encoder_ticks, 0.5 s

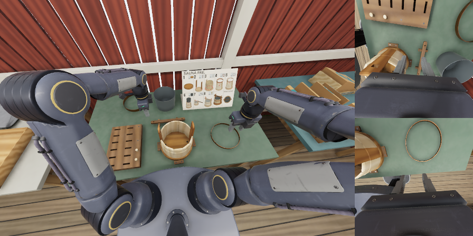R joints 0 -6 -15 122 -24 61 -4, 298 -336 259, 0 0 -100, 0 -100 0, 45. L joints -31 35 -18 91 -10 61 113, 484 107 237, -1 0 -100, 100 5 -1, 40. Torso joints 528. Base. Camera 44 -10 771, 57 -7 -82, -13 -99 0
2049,1979,1877,3433,1772,2741,2004,45,1700,2450,1840,3081,1933,2745,3334,40,528,0,0,2048

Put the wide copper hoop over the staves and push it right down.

2049,1979,1877,3434,1772,2741,2004,45,1899,2645,1866,2863,1949,2712,3200,40,529,0,0,2048
